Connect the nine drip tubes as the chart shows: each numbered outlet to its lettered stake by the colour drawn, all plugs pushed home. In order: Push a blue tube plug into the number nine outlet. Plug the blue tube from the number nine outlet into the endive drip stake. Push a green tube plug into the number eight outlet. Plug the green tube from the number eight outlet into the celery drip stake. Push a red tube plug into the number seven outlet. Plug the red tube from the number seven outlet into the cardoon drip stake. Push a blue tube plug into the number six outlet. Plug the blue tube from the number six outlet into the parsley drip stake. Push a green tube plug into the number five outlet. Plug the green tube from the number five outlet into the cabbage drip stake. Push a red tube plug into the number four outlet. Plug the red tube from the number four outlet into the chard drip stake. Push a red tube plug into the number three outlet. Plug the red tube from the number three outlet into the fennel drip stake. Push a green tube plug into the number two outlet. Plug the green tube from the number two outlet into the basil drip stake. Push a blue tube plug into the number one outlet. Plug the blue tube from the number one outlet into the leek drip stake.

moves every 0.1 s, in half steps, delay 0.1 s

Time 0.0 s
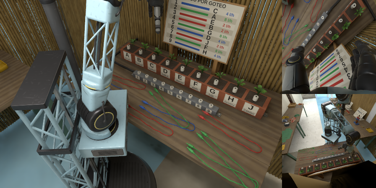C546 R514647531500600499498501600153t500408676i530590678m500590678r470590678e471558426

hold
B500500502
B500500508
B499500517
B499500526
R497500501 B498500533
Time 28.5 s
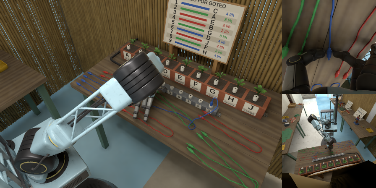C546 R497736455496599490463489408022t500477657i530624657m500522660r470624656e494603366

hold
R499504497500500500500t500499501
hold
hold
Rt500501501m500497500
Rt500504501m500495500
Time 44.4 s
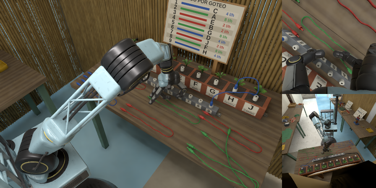C546 R531720452518597482402520504023t500476658i530623658m500522660r470625657e486595370

R450506521500450518500
R450506521501450519500
R450508521501450519500
R449508523501450519500
R449506523501448519500
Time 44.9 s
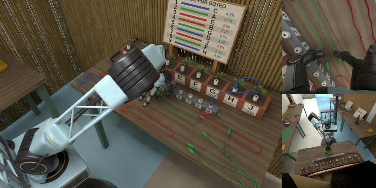C546 R516722459509599490410503456023t500476658i530623658m500522660r470625657e492600365

R452508522501450519500
R453508521501452519500
R458508521501458516500
R464506517500466513500
R476502512500476509500
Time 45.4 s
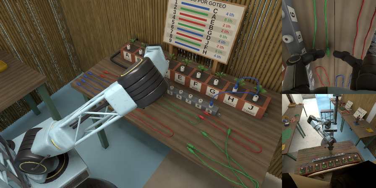C546 R505724464498600492434493425023t500476658i530623658m500522660r470625657e497607365

R485502508501484507500
R494500503501492503500
hold
hold
hold
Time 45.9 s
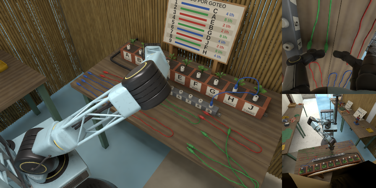C546 R501724466495599491445490417023t500476658i530623658m500522660r470625657e499610366

hold
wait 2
R500510500503498499500
R500520504504496497500
R502534505505496498500
R501542507506496497500
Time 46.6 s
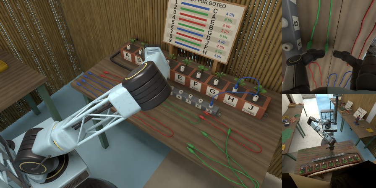C546 R502726466496600493446491416023t500476658i530623658m500522660r470625657e499611366

R501544503e515524501
R497536501e512522504
R500524500
R500514500
R500506500
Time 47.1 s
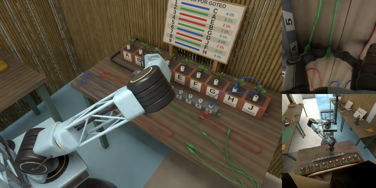C546 R502736467497600495448494415023t500476658i530623658m500522660r470625657e502616367

hold
hold
Rt500501500i500501499m500498500
R500502500t500504500m500495500
Rm500495500
Rt500504500i500502498m500495500
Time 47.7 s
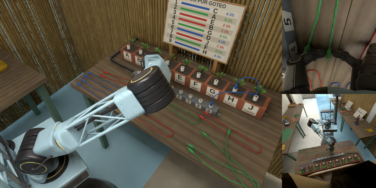C546 R502737467497600495448495415018t500478658i530623659m500519660r470625657e502616367

Rt500503501m500495500
Rt500503501m500495500
Rt500503500m500498500
Rt500502498i500501499m500494496r500498502
Rt500505496i500498502m500488493r500493506
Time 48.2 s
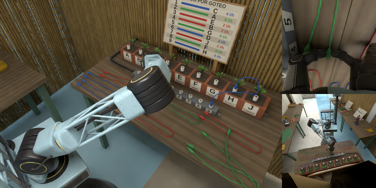C546 R502736467497600496448495415010t500481658i530622659m500515661r470625657e502616367

Rt500508494i500494505m500483489
Ri500491507m500485491r500492506
Rt500510495i500491507m500485492r500492506
Ri500492506m500484492r500492506
Ri500493505r500492505
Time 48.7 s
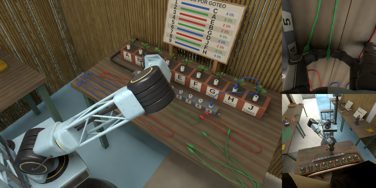C546 R502736467497600495447494415008t500482657i530615665m500512658r470614666e502616367

Ri500493505r500492505
Rt500511495r500492505
Rr500492505
hold
Rm500484491r500492505
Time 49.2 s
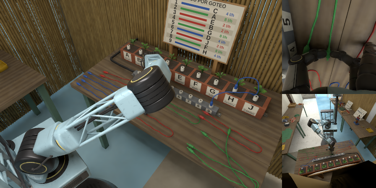C546 R502736467497600494447493415006t500483657i530613667m500512659r470608669e502616368

hold
R502494496502500496500m500483491r500492505
R501478489497502492500
R503454472491504482500
R505430451482506470500
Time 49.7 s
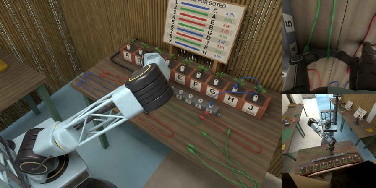C546 R502733465500600492446493416006t500483657i530609670m500512660r470601674e501614367

R508412429474506464500
R511406420469508461500
R514406413467508460500
R516408409467508460500e418420509
R515408406466508462500e423430505
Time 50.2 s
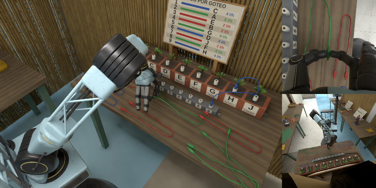C546 R505711446530590469439493421006t500483657i530608670m500512660r470600674e481589369

R518410406468508463500e427438502
R520412406469508464500e428444496
R521412405470508466500e430450491
R523412404471506469500e431454486
R525414405473506470500e431456484
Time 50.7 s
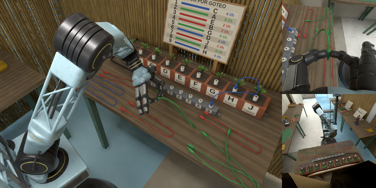C546 R511688421552567446433493426006t500483657i530608670m500512660r470600674e462573367

R526414403475506471500e433460481
R530414405476506472500e434464479
R532414404478504473500e433466476
R533416402480504474500
R538416402479504475500
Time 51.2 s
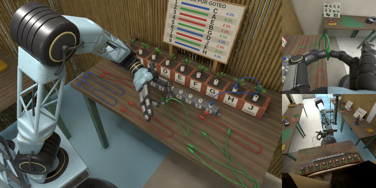C546 R518665396563541434429496430006t500483657i530608670m500512660r470600674e443562361

R543418405480502478500
R551422412482502479500
R554428418483500480500
R562446438487498482500
R565464462488494485500e520506483
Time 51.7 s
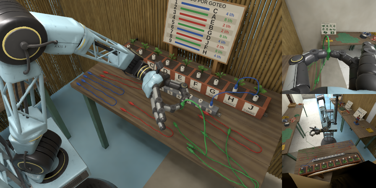C546 R531645373568519429428498431006t500483657i530608670m500512660r470600674e427556357

R568492495490490488500t500511495i500499501m500483490r500498500
R568520525492484489500
R564546554494478490500
R558566578493472492500t500510494r500497501
R550578590495468493500e613554517
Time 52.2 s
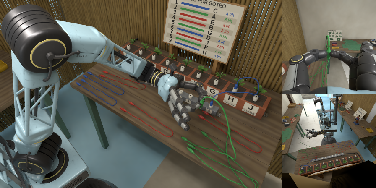C546 R548647377577508437437500423005t500483658i530606671m500512660r470598675e441561355

R542584597497466494500e608558518
R536586596498464495500
R532588598498462495500
R530588597498460495500
R528588598497458496500
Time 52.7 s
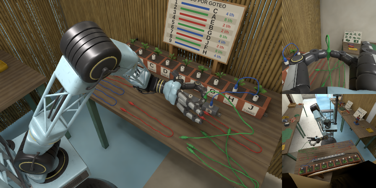C546 R558669403593502462462501407005t500483658i530606672m500512660r470595676e466575360

R525588594499456497500e571564519
R524588596499452497500e569566516
R523590594499450497500e564568511
R522592595500448500500e561568509
R521590593500448500500
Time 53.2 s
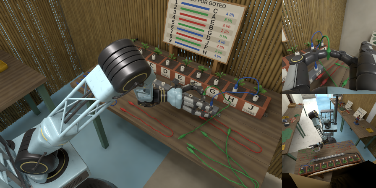C546 R565691428600499501501500400005t500483658i530606672m500512660r470595676e485592366

R522588586500446500500
R520580574499450502500
R517570558499458502500
R512552542499468502500
R510540528499478502500
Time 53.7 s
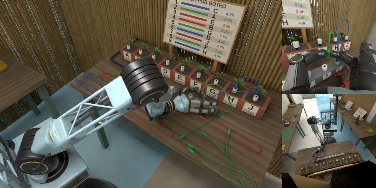C546 R570711448592499539539500408005t500483658i530606672m500512660r470595676e497608367

R506522514499488502500
R504510505
hold
R501502498500498500500
hold
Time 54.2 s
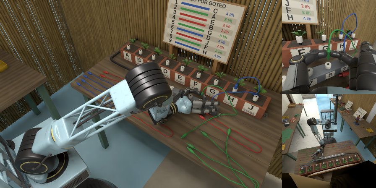C546 R571715451589500546546500411005t500483658i530606672m500512660r470595676e500612367

R500500500
hold
hold
hold
hold
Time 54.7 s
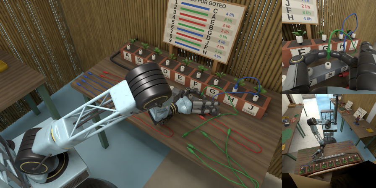C546 R571715451589500546546500411005t500483658i530606672m500512660r470595676e500612366

R498504499499500502500t500515491i500503498m500476484r500501500
R496508498498500504500t500517489m500473481
R496510498t500518489i500502498m500472480r500499500
R498510499
R500512500
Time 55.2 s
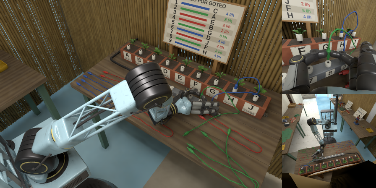C546 R570717451589502546546500411005t500484658i530606672m500512660r470595676e500612366

R500512500
R500512500
R500510500
R500510500
R500512500
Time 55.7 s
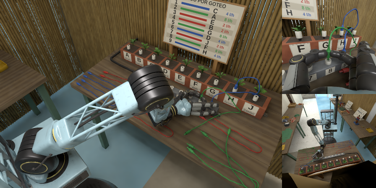C546 R570719451589502546546500411005t500484658i530602674m500512660r470594676e502615367

R500514500
R500516500
R500516500
R500518500
R500522500
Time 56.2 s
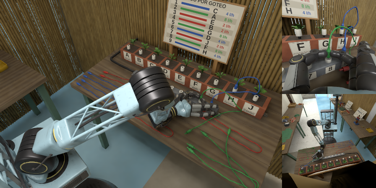C546 R570721451589501546546500411005t500484658i530602674m500512660r470594676e503617367

R500524500
hold
hold
hold
hold
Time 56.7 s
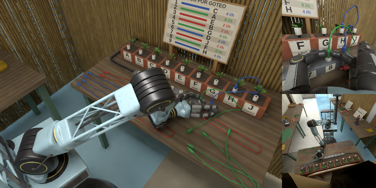C546 R570722451589501546546500411005t500484658i530602674m500512660r470594676e503618368

hold
hold
R502512501t500511494i500504498m500481489
R500510500500500500500t500502499i500501500m500496499
R500508500t500499500m500500501
Rm500501500
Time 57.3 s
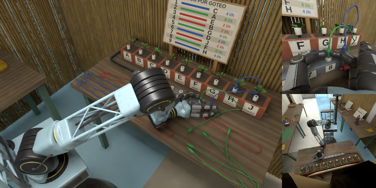C546 R570722451589501546546500411005t500484658i530604673m500512660r470594676e503618368

R496502498t500499500
R489496494t500498500m500501499
R479490493499504502500t500495500i500506497m500505499r500506498
R470486493497508505500t500491501i500513491m500509499r500514493
R464480495494518515500t500494500i500517488m500507500r500522488
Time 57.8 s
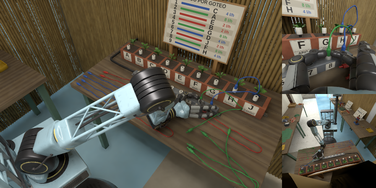C546 R568722450589502545545500411010t500481658i530601674m500515660r470595676e503617367

R462478491493526521500t500497500i500512491r500519488
R460474490494534529500i500512490r500515489
R463476489496538534500i500509493r500510492
R466474491501540537500r500507494
R467474489506540537500i500504497
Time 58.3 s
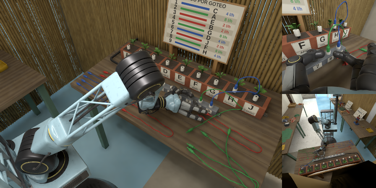C546 R558716447595525520520504402022t500476658i530622659m500521660r470622659e491600371

R471476487509540539500i500501499
R473474483512540538500r500501499
R473472479514540537500
R475470475516538538500i500503497e466460466
R473466470518536539500i500504496e467460451
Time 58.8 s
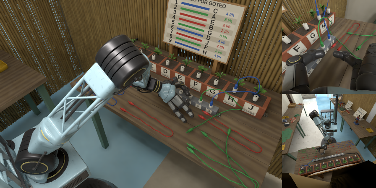C546 R551711442586550495486515402022t500476658i530622660m500521660r470624657e482590369

R473464461519534542500
R475464453517530545500
R478466448515524549500i500504496
R485472451512522549500i500503497
R491482457511522551500e513512428
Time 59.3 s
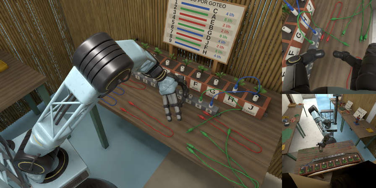C546 R543703432559579484454517413022t500476658i530622660m500521660r470624657e473580354

R498492465511522551500
R503502468512522549500
R503508477513522548500
R505514482513522545500i500503497
R506518485511518540500
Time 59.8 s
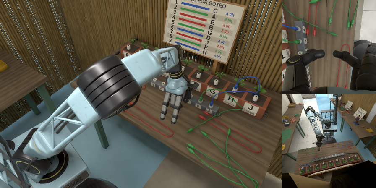C546 R540702423519597486434502425022t500476658i530621660m500521660r470624657e480587339

R505522487508514531500
R504524493507508522500i500503497
R502522496504506514500
R501514498
Ri500503497
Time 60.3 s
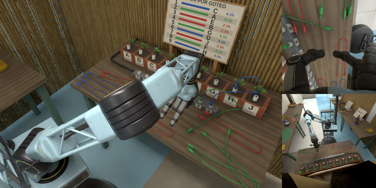C546 R541708420492599493426490433022t500476658i530619662m500521660r470624657e490599333

hold
Ri500503497
Ri500507494
hold
hold
R501494498498494499500
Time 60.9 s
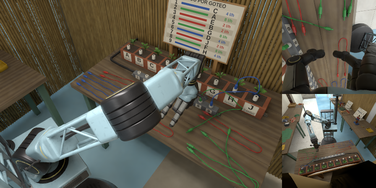C546 R541708421492599493426490433022t500476658i530621660m500521660r470624657e490599333

R502486496497488496500i500501499
R505484496495478493500
R507488490494466490500
R512496486494456490500
R516502482493452492500
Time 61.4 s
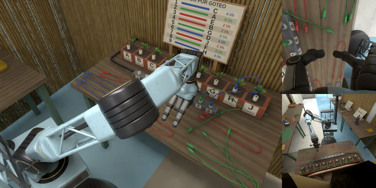C546 R542705419500599489440491420022t500476658i530625657m500521660r470624657e488597333

R519510481494450495500
R520518479495450497500
R518524478494450499500
R516528482495450502500e518530475
R515530485498450504500
